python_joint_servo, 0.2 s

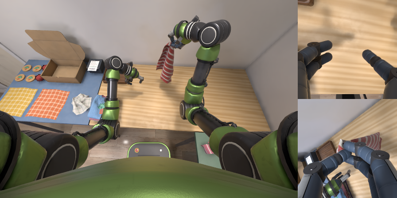R joints -1 31 130 38 -95 142, 617 -128 445, 58 14 -81, -41 -81 -43, 0, tips 0 -2 143, 12 2 146, -12 -1 144. L joints -4 16 106 46 -103 108, 566 96 171, 17 -10 -98, -3 -100 9, 51, tips 0 34 146, 12 -33 146, -12 -33 147. Torso joints 643. Base. Head 0 63. Camera 98 0 829, 45 0 -89, 0 -100 0
right.servo_j([-0.012, 0.548, 2.261, 0.666, -1.660, 2.472])
right.gripper.move(0.000)
right.move_thumb(0.000, -0.002, 0.143)
right.move_index(0.012, 0.002, 0.146)
right.move_middle(-0.012, -0.001, 0.144)
left.servo_j([-0.074, 0.278, 1.855, 0.808, -1.803, 1.891])
left.gripper.move(0.051)
left.move_thumb(0.000, 0.034, 0.146)
left.move_index(0.012, -0.033, 0.146)
left.move_middle(-0.012, -0.033, 0.147)
torso.move(0.643)
base.move(0.000, 0.000, 0.000)
head.move(0.001, 1.099)

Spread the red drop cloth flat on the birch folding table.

right.servo_j([-0.033, 0.561, 2.265, 0.652, -1.660, 2.483])
right.move_thumb(0.000, 0.021, 0.128)
right.move_index(0.012, -0.020, 0.133)
right.move_middle(-0.012, -0.019, 0.133)
left.move_index(0.012, -0.034, 0.146)
left.move_middle(-0.012, -0.034, 0.147)
